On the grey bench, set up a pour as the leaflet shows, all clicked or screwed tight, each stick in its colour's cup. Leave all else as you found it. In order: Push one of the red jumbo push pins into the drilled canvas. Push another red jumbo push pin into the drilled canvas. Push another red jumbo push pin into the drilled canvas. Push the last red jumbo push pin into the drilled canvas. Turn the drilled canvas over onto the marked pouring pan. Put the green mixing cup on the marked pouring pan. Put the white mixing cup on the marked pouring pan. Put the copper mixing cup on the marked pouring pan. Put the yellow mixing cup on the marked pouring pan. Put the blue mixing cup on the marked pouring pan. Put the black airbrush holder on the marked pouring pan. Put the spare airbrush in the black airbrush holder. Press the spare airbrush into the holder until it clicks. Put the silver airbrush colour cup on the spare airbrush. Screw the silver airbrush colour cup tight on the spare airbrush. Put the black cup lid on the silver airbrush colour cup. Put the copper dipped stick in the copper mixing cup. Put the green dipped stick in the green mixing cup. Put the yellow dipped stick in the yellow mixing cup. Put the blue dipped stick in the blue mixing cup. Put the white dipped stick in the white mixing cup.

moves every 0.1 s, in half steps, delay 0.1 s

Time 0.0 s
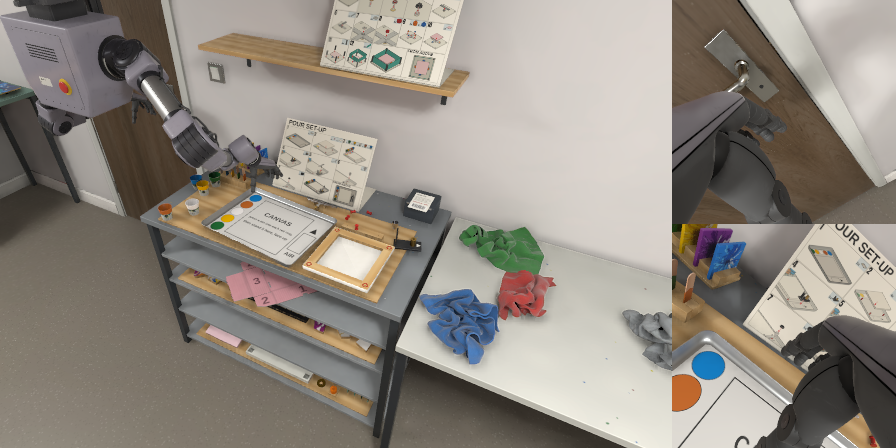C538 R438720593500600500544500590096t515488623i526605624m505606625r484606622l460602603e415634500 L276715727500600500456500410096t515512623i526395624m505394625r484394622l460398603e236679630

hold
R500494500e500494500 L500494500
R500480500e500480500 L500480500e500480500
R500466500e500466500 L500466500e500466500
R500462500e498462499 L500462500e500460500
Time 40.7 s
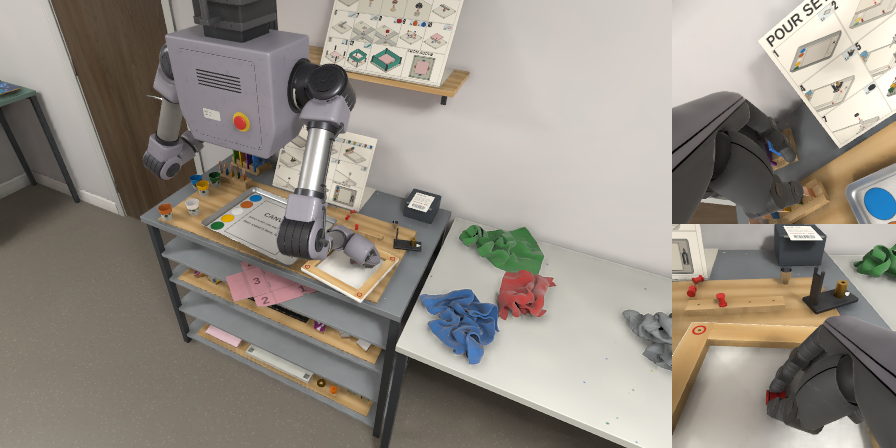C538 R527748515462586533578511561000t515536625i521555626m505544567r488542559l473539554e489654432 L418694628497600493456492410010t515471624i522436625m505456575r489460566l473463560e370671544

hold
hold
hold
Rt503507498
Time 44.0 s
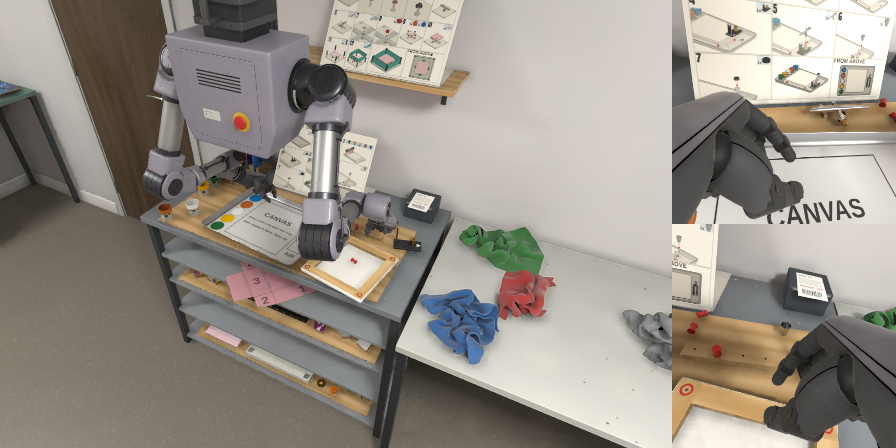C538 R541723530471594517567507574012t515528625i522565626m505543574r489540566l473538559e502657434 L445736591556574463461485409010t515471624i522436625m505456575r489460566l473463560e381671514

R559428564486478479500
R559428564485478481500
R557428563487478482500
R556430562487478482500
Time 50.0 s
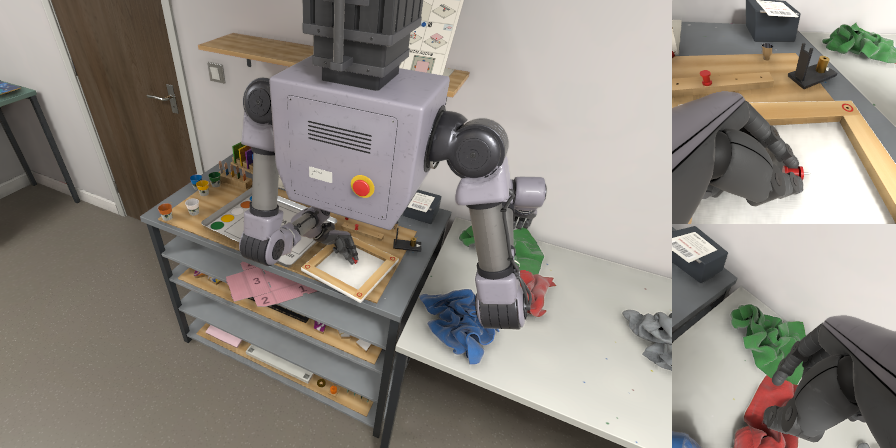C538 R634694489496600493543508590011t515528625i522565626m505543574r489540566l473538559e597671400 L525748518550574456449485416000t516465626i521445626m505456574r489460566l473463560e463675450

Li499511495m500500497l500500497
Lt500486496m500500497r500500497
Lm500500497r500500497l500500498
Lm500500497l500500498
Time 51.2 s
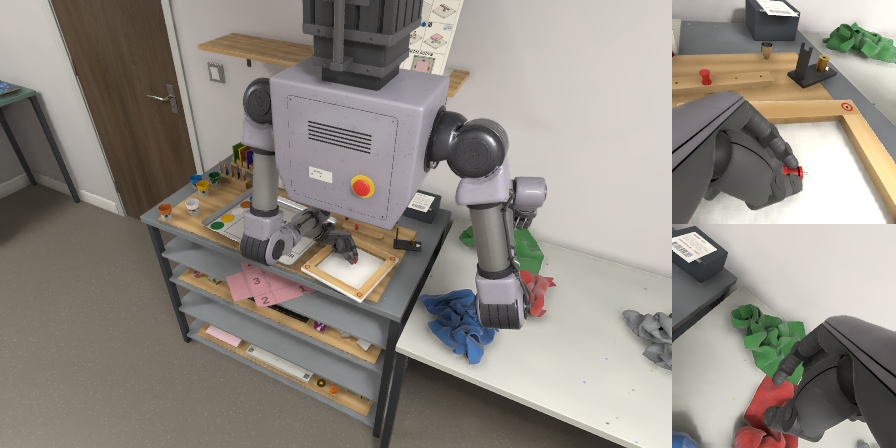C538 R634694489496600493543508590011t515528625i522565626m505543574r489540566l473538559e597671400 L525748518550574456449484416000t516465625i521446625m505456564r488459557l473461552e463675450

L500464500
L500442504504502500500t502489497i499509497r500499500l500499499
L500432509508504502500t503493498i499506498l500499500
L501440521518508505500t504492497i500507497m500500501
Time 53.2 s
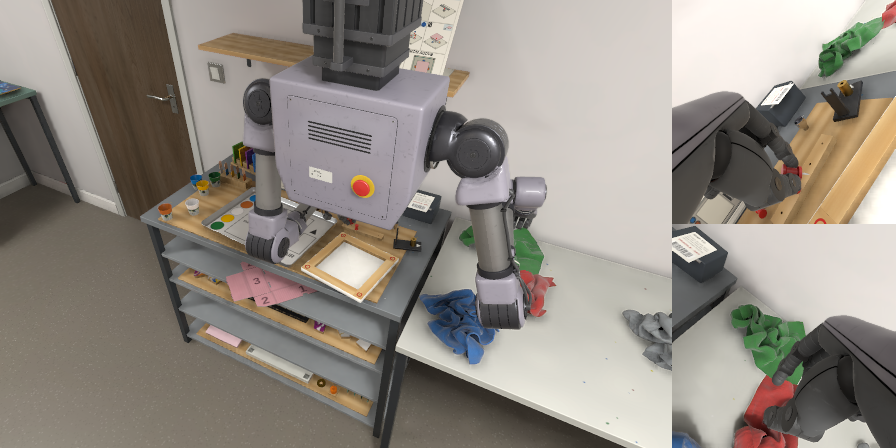C538 R634694489496600493543508590011t515528625i522565626m505543574r489540566l473538559e597671400 L522729549522595525414530458000t515464624i521444626m505456566r488458559l472461554e466676454

L496512534534516509500
L496518534534516509500
L496522534534518509500
L498528535534518509500
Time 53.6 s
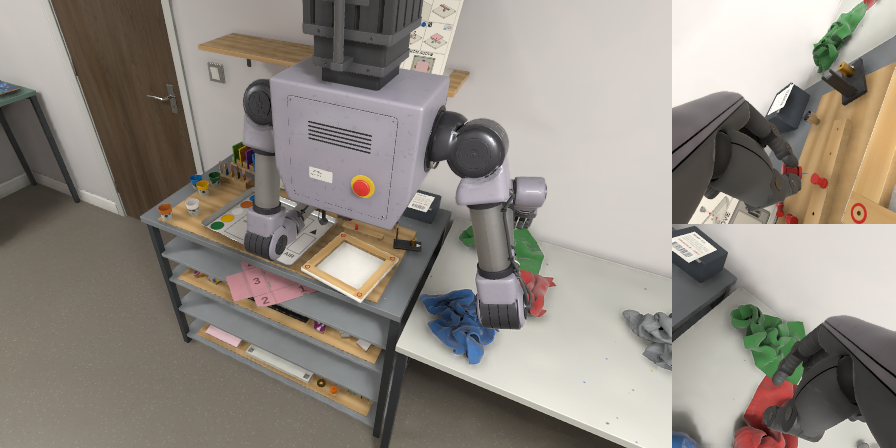C538 R634694489496600493543508590011t515528625i522565626m505543574r489540566l473538559e597671400 L522731556520589542409533474000t515464624i521444626m505456566r488458559l472461554e464677457

L498532535534518509500
L497534532532516508500
L497530532529514508500
L497526528525512508500
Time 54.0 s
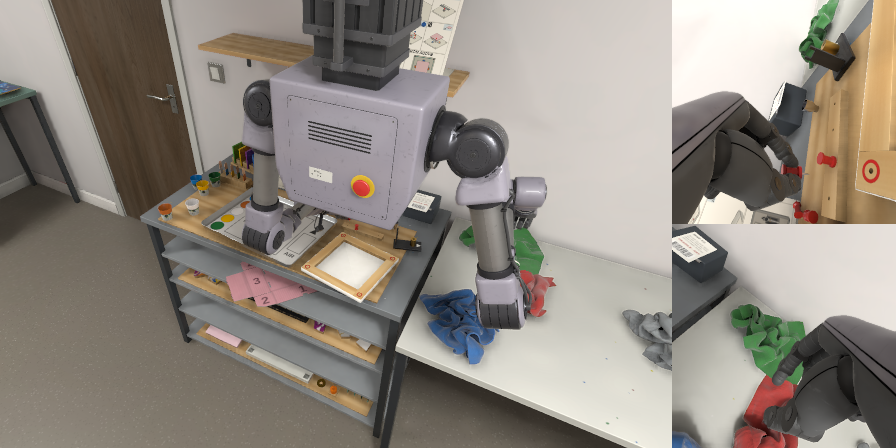C538 R634694489496600493543508590011t515528625i522565626m505543574r489540566l473538559e597671400 L521736563521578559405531493000t515464624i521444626m505456566r488458559l472461554e462678464

L498522521521510507500
L498514512
L498506504504502500500
L500500500
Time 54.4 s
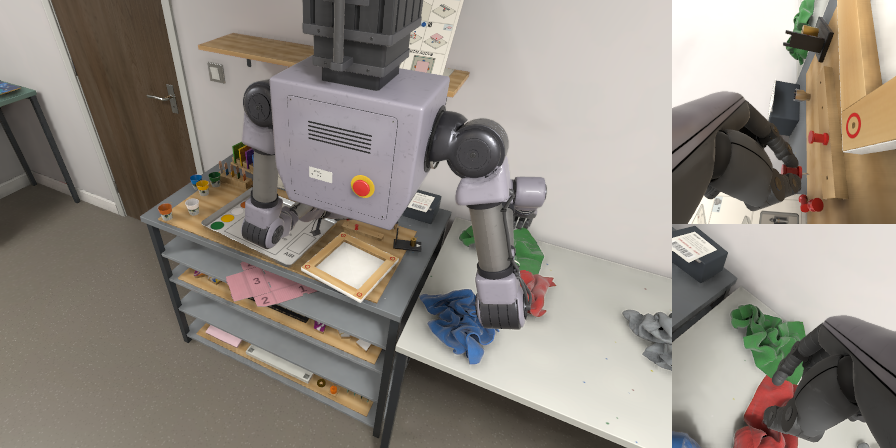C538 R634694489496600493543508590011t515528625i522565626m505543574r489540566l473538559e597671400 L521741568522570568404527503000t515464624i521444626m505456566r488458559l472461554e460678469

hold
L500500500
L500504500
L500508500
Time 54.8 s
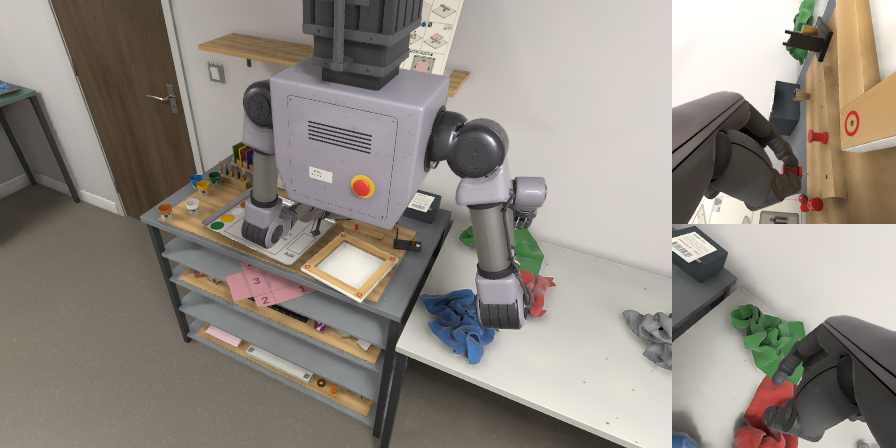C538 R634694489496600493543508590011t515528625i522565626m505543574r489540566l473538559e597671400 L521741568522570568404527504000t515464624i521444626m505456566r488458559l472461554e460678470

L500508500
L500508500
L500510500
L500510500
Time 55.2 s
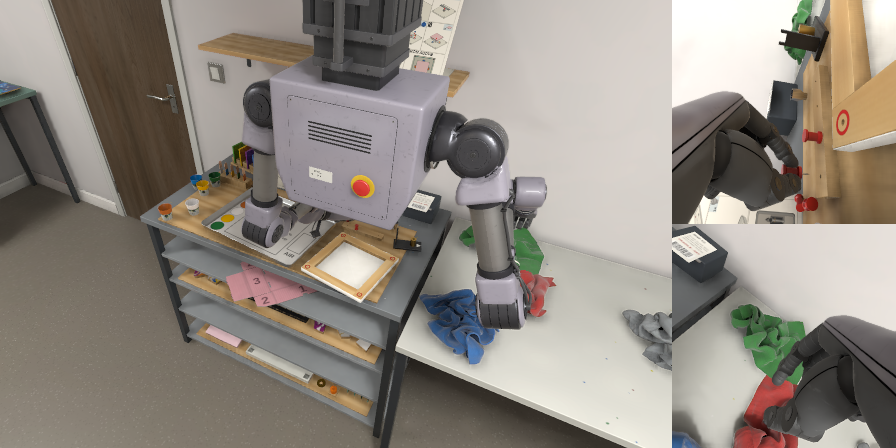C538 R634694489496600493543508590011t515528625i522565626m505543574r489540566l473538559e597671400 L521743568522570568404527504000t515464624i521444626m505456566r488458559l472461554e460678470

L500508500
L500508500
L499508502
L499508502
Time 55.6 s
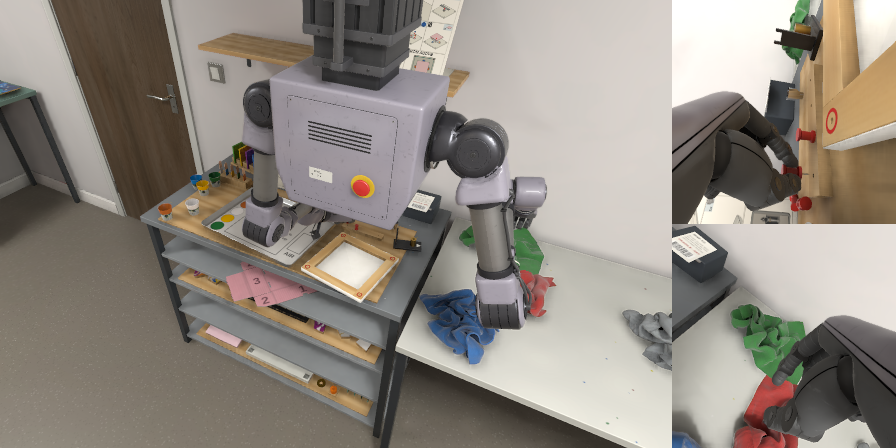C538 R634694489496600493543508590011t515528625i522565626m505543574r489540566l473538559e597671400 L521744568522570568404527504000t515464624i521444626m505456566r488458559l472461554e461678471

L500510500
L501510498
L501510498
L500508500
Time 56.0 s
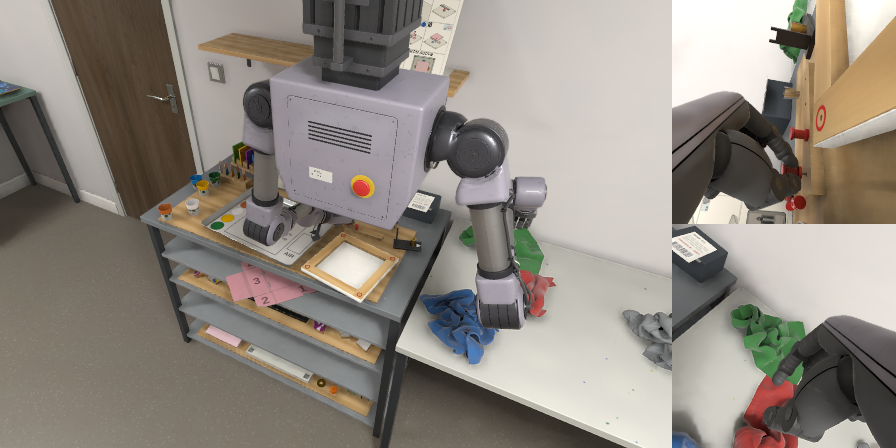C538 R634694489496600493543508590011t515528625i522565626m505543574r489540566l473538559e597671400 L521746568522570568404527504000t515464624i521444626m505456566r488458559l472461554e461678472

hold
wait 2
Lt501497500i499504499
Lt500499500i500501500
Lt500501500i500499500
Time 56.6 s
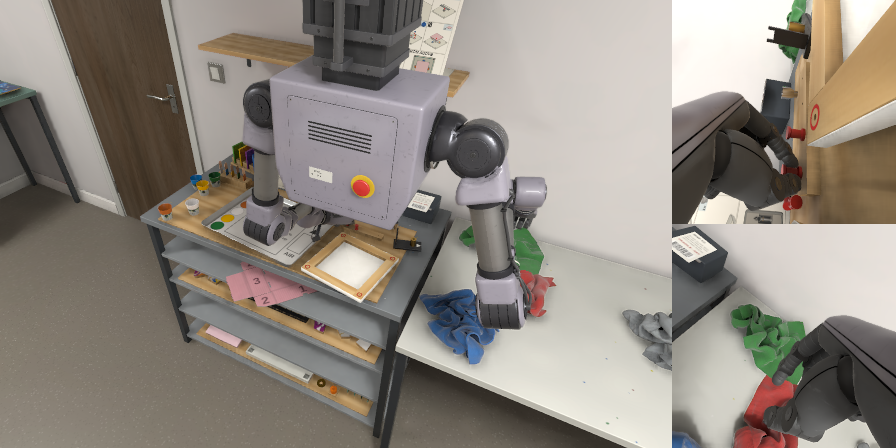C538 R634694489496600493543508590011t515528625i522565626m505543574r489540566l473538559e597671400 L521747568522570568404527504000t515465625i521444626m505456566r488458559l472461554e461678473

hold
Lt500501500i500499500
Lt500501500i500499500
Lt500504500i500495500
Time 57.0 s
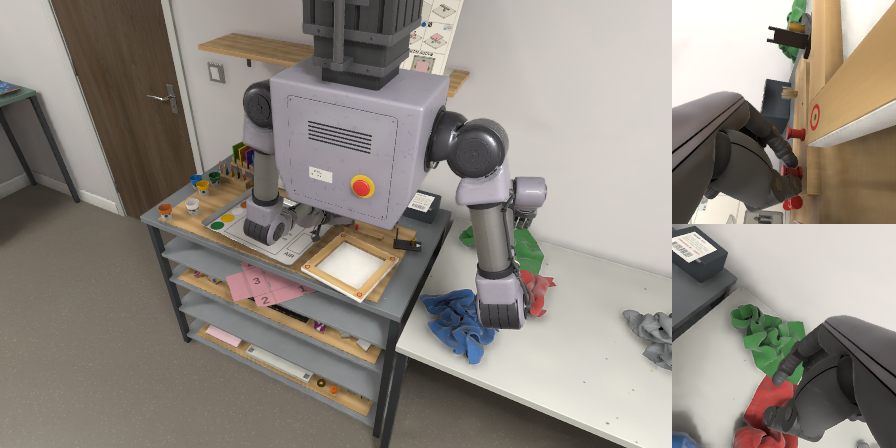C538 R634694489496600493543508590011t515528625i522565626m505543574r489540566l473538559e597671400 L521747568522570568404527504001t515466625i521443626m505456566r488458559l472461554e461678473

Lt500507500i501492500m500500503r500501503l500501502
Lm500500505r500501505l500501504
Lt500506500m500500506r500501505
Lm500500505r500501504l500501503
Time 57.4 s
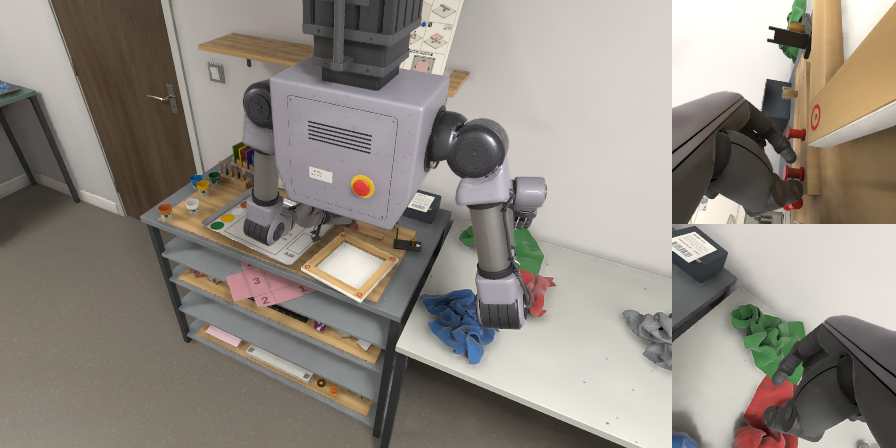C538 R634694489496600493543508590011t515528625i522565626m505543574r489540566l473538559e597671400 L521747568522570568404527504009t515470625i522436626m505456569r489459561l473461556e461678473

Lt501504500
Lt500501500
Lt500499500i500499499r500500501l500500501
hold
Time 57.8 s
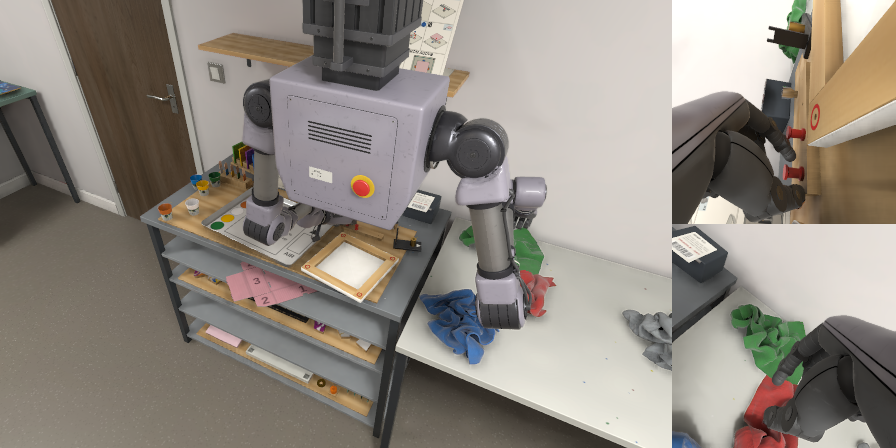C538 R634694489496600493543508590011t515528625i522565626m505543574r489540566l473538559e597671400 L521747568522570568404527504014t515474624i522435626m505456574r489460565l473462559e461678473

hold
Li500498500
hold
Li500498501
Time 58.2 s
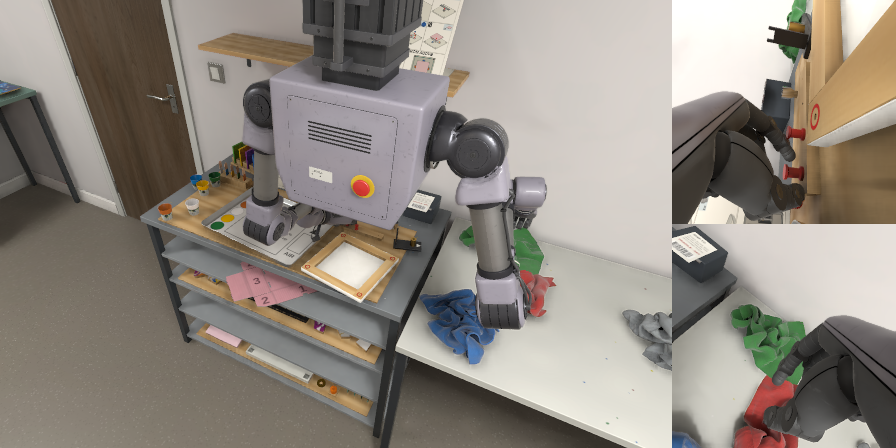C538 R634694489496600493543508590011t515528625i522565626m505543574r489540566l473538559e597671400 L520747568522570568404527504012t515473625i522435625m505456574r489460566l473462560e461678473

Li500498501
L500494496i500498501
L496478487
L493458478
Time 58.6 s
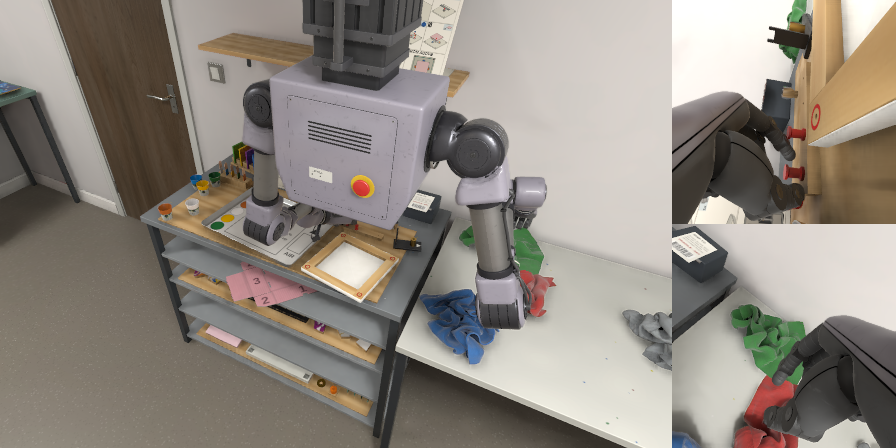C538 R634694489496600493543508590011t515528625i522565626m505543574r489540566l473538559e597671400 L521747568523570568404528504013t515473625i522434626m505456574r489460566l473462560e461678472

L491436478i500501500
L489432487497496496500
L477452506491484491500
L468476522486474484500
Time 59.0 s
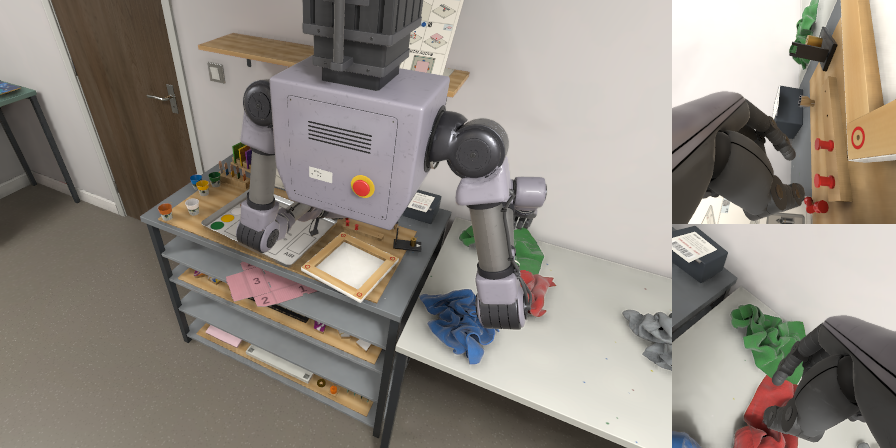C538 R634694489496600493543508590011t515528625i522565626m505543574r489540566l473538559e597671400 L519736564522570568404528503013t515473625i522434626m505456574r489460566l473462560e458677464

L468492531483470480500
L468500531481470479500
L468502531482470482500
L469502529482470482500
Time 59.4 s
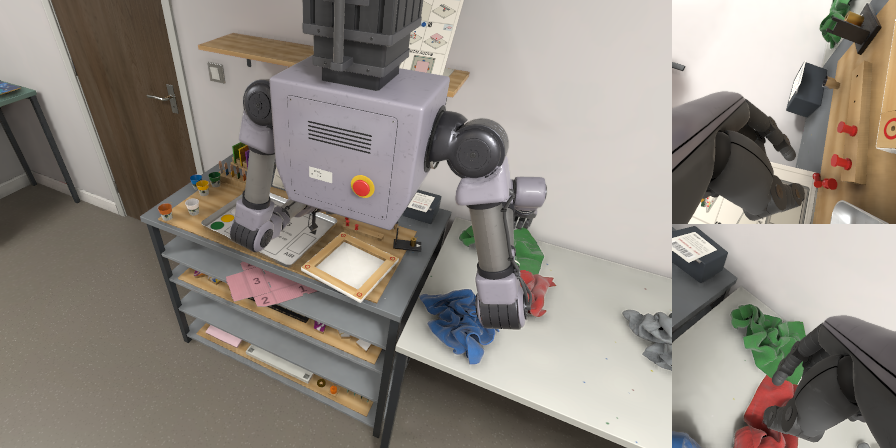C538 R634694489496600493543508590011t515528625i522565626m505543574r489540566l473538559e597671399 L512733569519575563410539481013t515473625i522434626m505456574r489460566l473462560e454676465

L472502528482470482500
L472500528483470480500
L473502526483470480500
L473502526482470482500
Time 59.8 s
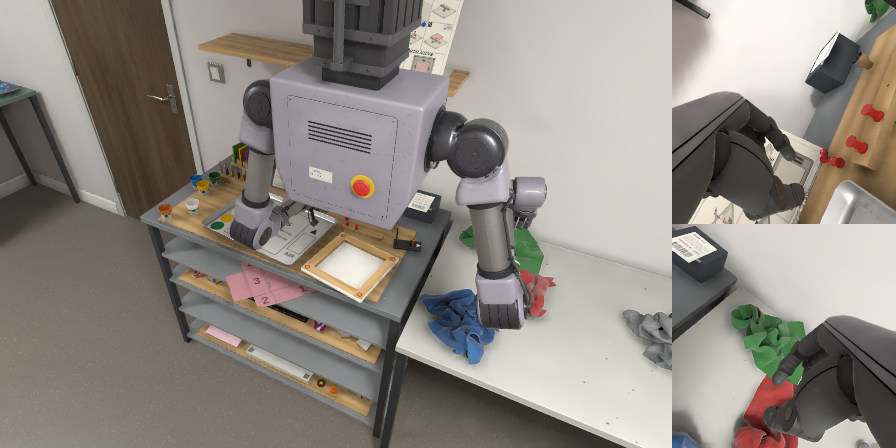C538 R634694489496600493543508590011t515528625i522565626m505543574r489540566l473538559e597671399 L505733576517581556424547455013t515473625i522434626m505456574r489460566l473462560e453676467

L474502525482470482500
L474502525482470482500
L474502525482470482500
L476502526481468481500
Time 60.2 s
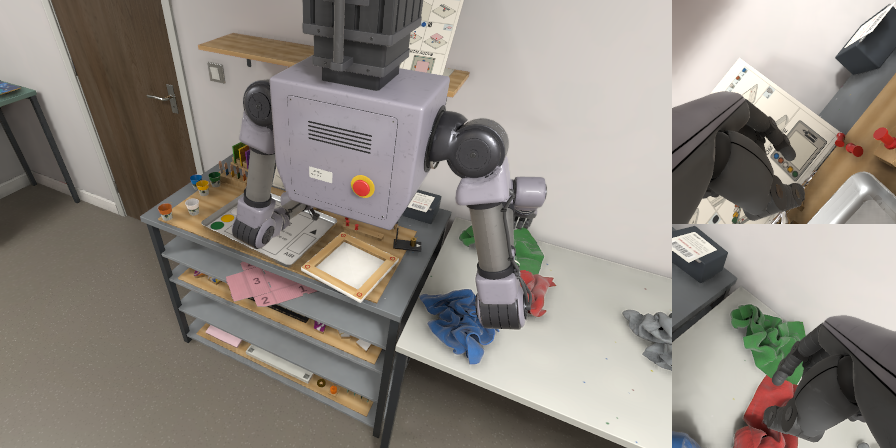C538 R634694489496600493543508590011t515528625i522565626m505543574r489540566l473538559e597671400 L500734580517585550440549437013t515473625i522434626m505456574r489460566l473462560e455677469

L476504524481468479500
L476504526483468480500
L474502525482470482500
L474502525482470482500
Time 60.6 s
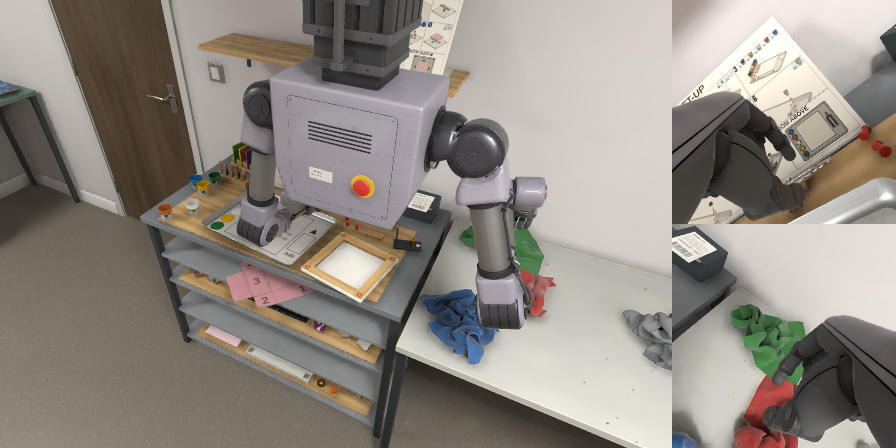C538 R634694489496600493543508590011t515528625i522565626m505543574r489540566l473538559e597671400 L495734585519588543462547420013t515473625i522434626m505456574r489460566l473462560e457677471

L474502525482470482500
L474502525483470480500
L471502526481470479500
L470502527481468479500
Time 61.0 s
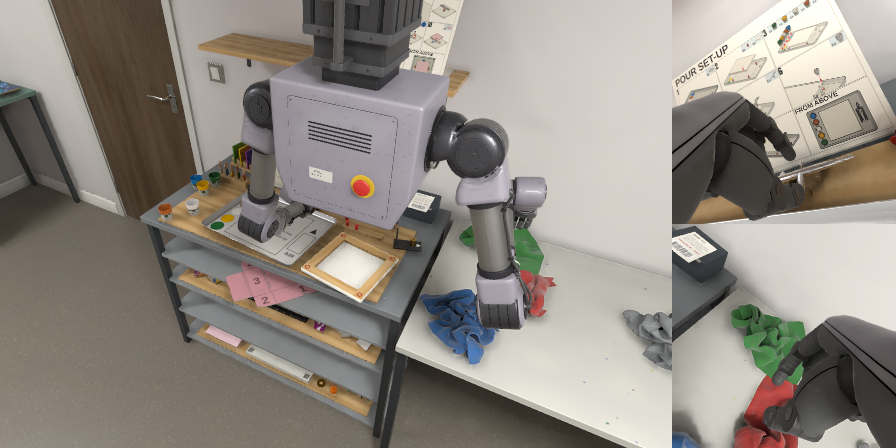C538 R634694489496600493543508590011t515528625i522565626m505543574r489540566l473538559e597671400 L490735589523591535486539409013t515473625i522434626m505456574r489460566l473462560e457677476

L473502526481468481500
L471502526482470482500
L470502527482470482500
L470504527482470482500
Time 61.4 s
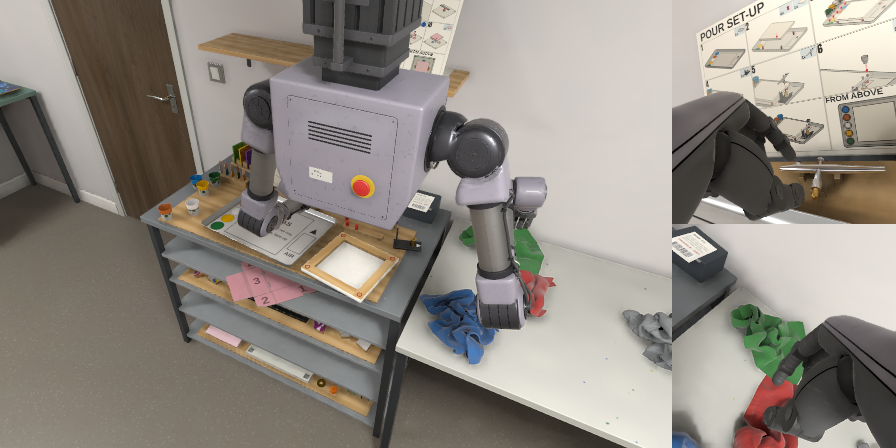C538 R634694489496600493543508590011t515528625i522565626m505543574r489540566l473538559e597671400 L483736595530591529514525404013t515473625i522434626m505456574r489460566l473462560e455676483

L470502527481470481500
L467502528481470481500
L467502528482470482500
L470504527482472482500
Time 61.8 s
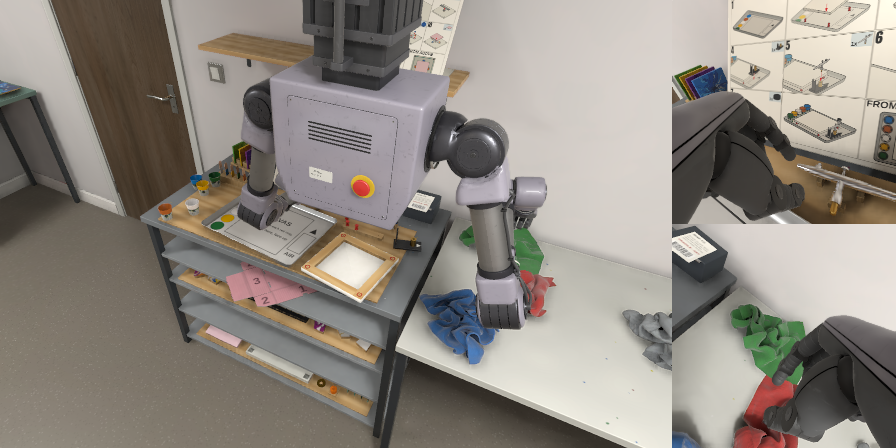C538 R634694489496600493543508590011t515528625i522565626m505543574r489540566l473538559e597671400 L477736601537590524537509407013t515473625i522434626m505456574r489460566l473462560e454675489

L470504527484474483500
L471502526485476485500
L476502521489478487500
L482502518491484491500
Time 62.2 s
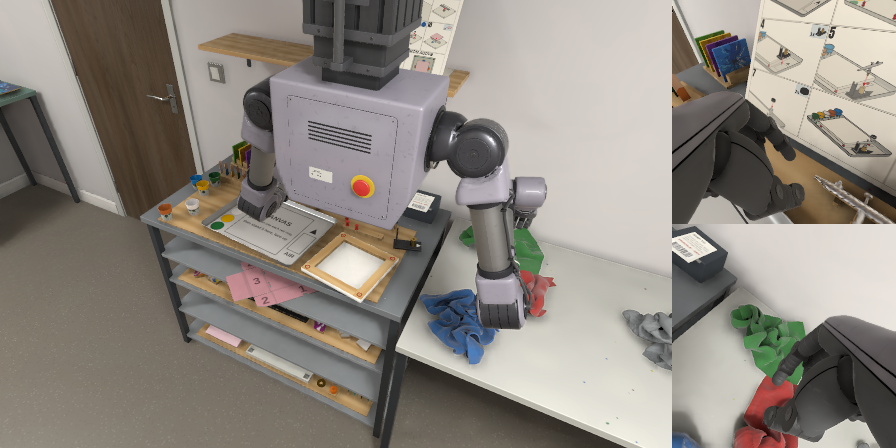C538 R634694489496600493543508590011t515528625i522565626m505543574r489540566l473538559e597671399 L471737606544587521553494416013t515473625i522434626m505456574r489460566l473462560e453673496

L489502508496492495500
L496500503498498499500
hold
hold
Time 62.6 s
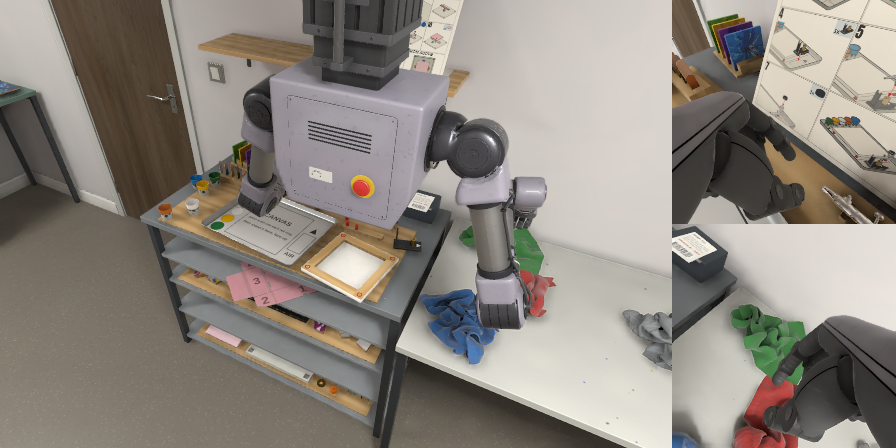C538 R634694489496600493543508590011t515528625i522565626m505543574r489540566l473538559e597671400 L470737607545587521557490419013t515473625i522434626m505456574r489460566l473462560e453672498

B500498500
B501488500
B503474500
B504459500
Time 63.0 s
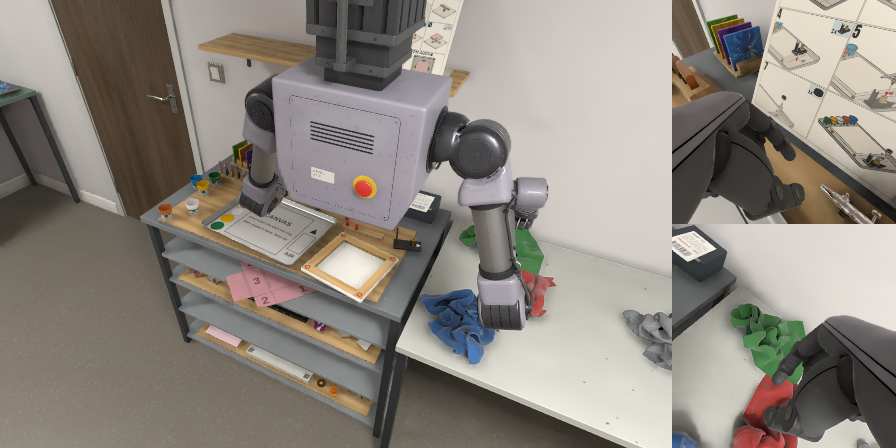C538 R636694488496600493543508590011t515528625i522565626m505543574r489540566l473538559e599672399 L471737607545587521557490419013t515473625i522434626m505456574r489460566l473462560e455672497

B505447500
B505440500
B506436500
B506437500
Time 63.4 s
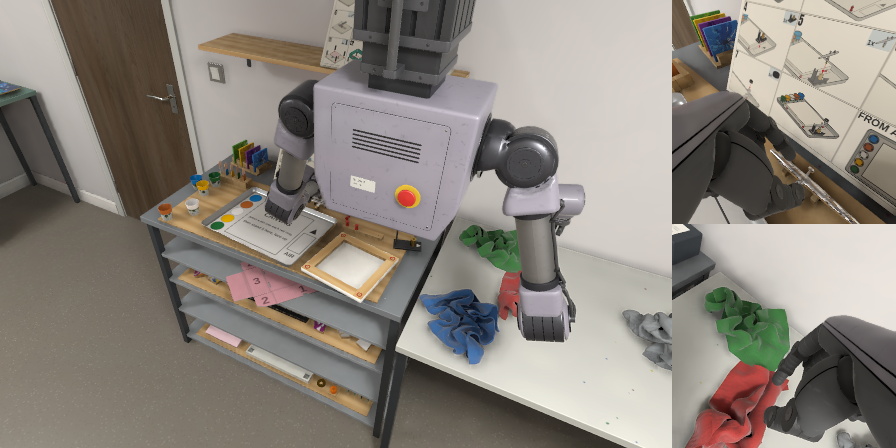C538 R660694479496600493543508590011t515528625i522565626m505543574r489540566l473538559e623672390 L496737598545587521557490419013t515473625i522434626m505456574r489460566l473462560e479672488

B506441500
B505451500
B503463500
L497498501 B502477500
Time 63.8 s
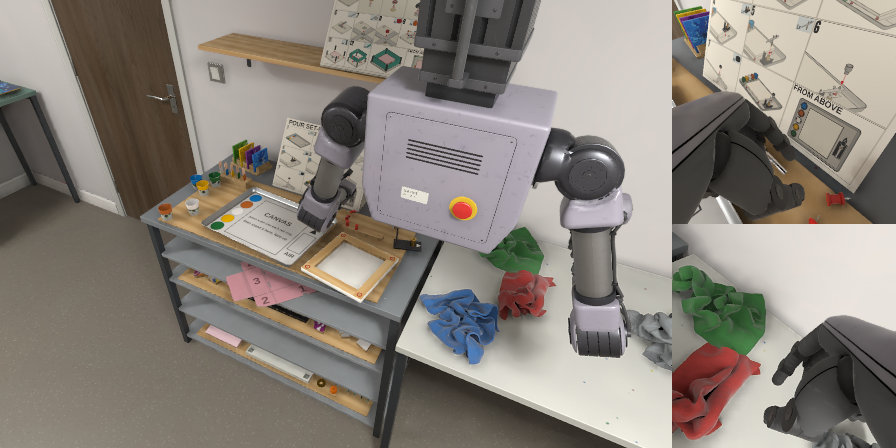C538 R680694472496600493543508590011t515528625i522565626m505543574r489540566l473538559e643671382 L516737590545587521557490419013t515473625i522434626m505456574r489460566l473462560e499672481

hold
hold
hold
hold
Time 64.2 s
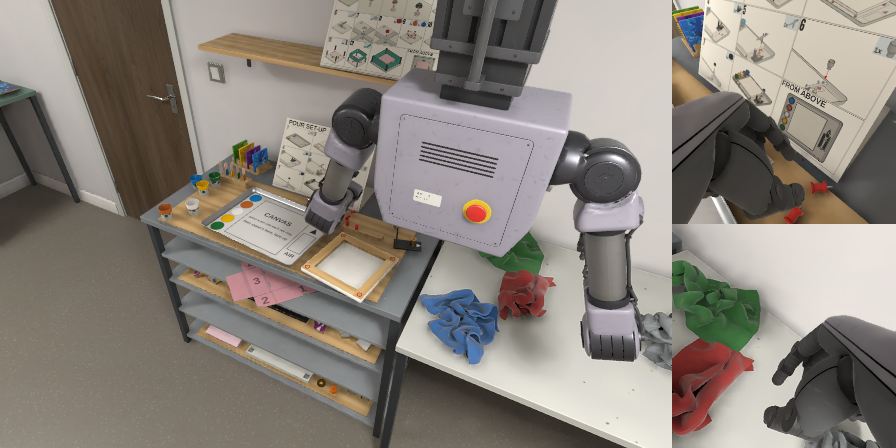C538 R682694471496600493543508590011t515528625i522565626m505543574r489540566l473538559e646671382 L518737590545587521557490419013t515473625i522434626m505456574r489460566l473462560e502672480

hold
hold
L512518506t500499500i500502500
L525536513500498500500t500497499i500504499
